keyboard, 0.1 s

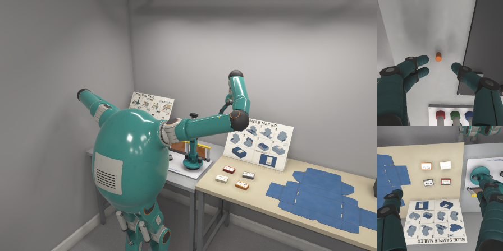R 240 538 1326, -1 100 0, -87 -1 49, 126, tips 0 -75 146, 12 74 147, -12 74 147. L -445 925 1731, 0 100 0, 50 0 87, 38, tips 0 28 146, 12 -27 147, -12 -27 146. Base. Camera 985, 0 40 92, 100 -1 0

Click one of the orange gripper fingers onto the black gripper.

L> f8 s1 x5 thumb 0 -4 0 index 0 4 0 middle 0 4 0
